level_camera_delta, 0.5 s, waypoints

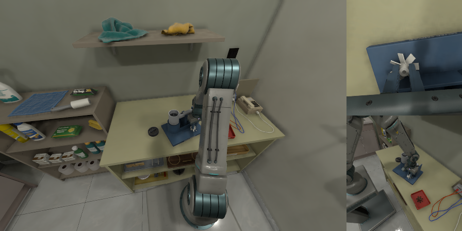R 153 649 539, 0 100 0, -91 0 -41, 16. Camera 1523, 0 70 71, 100 0 0

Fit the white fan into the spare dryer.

R490410500500426500484
